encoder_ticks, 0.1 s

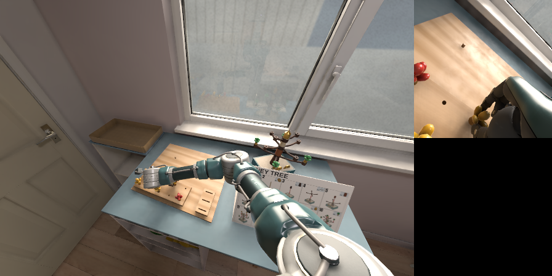R joints 60 24 -87 84 29 -96 114, 577 -100 961, -1 -5 -100, 64 -77 3, 11, tips 15 29 124, 15 66 125, 7 44 73, -10 40 65, -21 39 58. Torso joints 886. Base. Head -30 40. Camera 129 -46 1617, 66 -38 -64, -50 -87 0
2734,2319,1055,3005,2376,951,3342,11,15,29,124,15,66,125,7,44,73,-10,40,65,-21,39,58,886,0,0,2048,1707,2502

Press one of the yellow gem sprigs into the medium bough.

2750,2342,1070,3044,2388,925,3331,0,16,41,120,16,55,122,7,44,70,-10,40,62,-20,39,56,886,0,0,2048,1707,2502
